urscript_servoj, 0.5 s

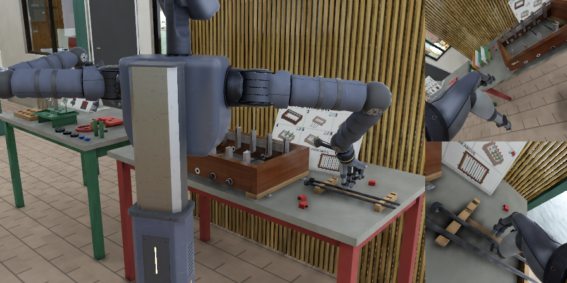R joints 77 77 -118 97 29 -37 89, 480 -496 45, 0 0 -100, 89 -45 0, 18, tips 15 30 124, 23 63 125, 6 64 125, -10 40 66, -21 39 59. L joints 89 115 -77 131 99 -62 -1, 341 419 333, 0 0 -100, -95 30 0, 96, tips 15 12 123, 21 -106 124, 4 -106 125, -13 -107 122, -28 -104 102. Torso joints 726. Base. Camera -1161 -470 683, 92 28 -28, 29 -96 -1
servoj([1.3401, 1.3455, -2.0522, 1.6965, 0.5103, -0.6414, 1.5607]) # right
rq_move(206) # right
set_thumb([0.015, 0.030, 0.124]) # right
set_index([0.023, 0.063, 0.125]) # right
set_middle([0.006, 0.064, 0.125]) # right
set_ring([-0.010, 0.040, 0.066]) # right
set_little([-0.021, 0.039, 0.059]) # right
servoj([1.5515, 2.0144, -1.3404, 2.2882, 1.7281, -1.0806, -0.0177]) # left
rq_move(0) # left
set_thumb([0.015, 0.012, 0.123]) # left
set_index([0.021, -0.106, 0.124]) # left
set_middle([0.004, -0.106, 0.125]) # left
set_ring([-0.013, -0.107, 0.122]) # left
set_little([-0.028, -0.104, 0.102]) # left
set_torso([0.726])
set_base([0.000, 0.000, 0.0000])

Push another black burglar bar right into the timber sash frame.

servoj([1.3109, 1.3161, -2.0643, 1.6669, 0.4489, -0.6235, 1.6312]) # right
rq_move(211) # right
set_thumb([0.015, 0.033, 0.124]) # right
set_index([0.023, 0.061, 0.125]) # right
set_middle([0.006, 0.063, 0.125]) # right
servoj([1.5511, 2.0158, -1.3419, 2.2885, 1.7279, -1.0792, -0.0190]) # left
set_base([0.000, 0.000, -0.0001])
